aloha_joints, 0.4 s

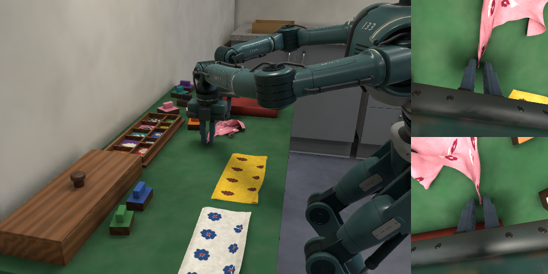R joints 79 22 -89 75 -99 85 -37, 534 -97 16, 0 0 -100, 100 1 0, 15. L joints 80 27 -89 77 82 -84 -40, 537 134 17, 0 -1 -100, -100 -1 0, 14. Torso joints 313. Base. Camera 275 1178 490, 23 -89 -40, -97 -25 0
[1.389, 0.469, -1.547, 1.336, 1.434, -1.473, -0.691, 0.13, 1.386, 0.384, -1.549, 1.313, -1.726, 1.476, -0.648, 0.13, 0.313, 0.000, 0.000, 0.000]

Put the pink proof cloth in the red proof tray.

[1.411, 0.491, -1.532, 1.369, 1.448, -1.504, -0.675, 0.28, 1.413, 0.387, -1.537, 1.328, -1.708, 1.506, -0.640, 0.27, 0.313, 0.000, 0.000, 0.000]
